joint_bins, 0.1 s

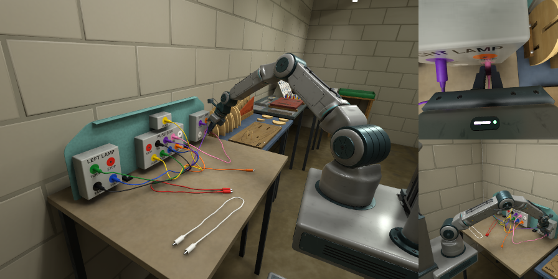R joints 43 57 21 72 -4 27 -29, 711 -339 69, 50 -3 -87, -6 -100 0, 11. Torso joints 556. Base. Camera 174 723 492, 42 -83 -37, -89 -46 4

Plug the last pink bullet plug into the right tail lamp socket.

128 128 128 128 128 128 128 54 128 128 128 128
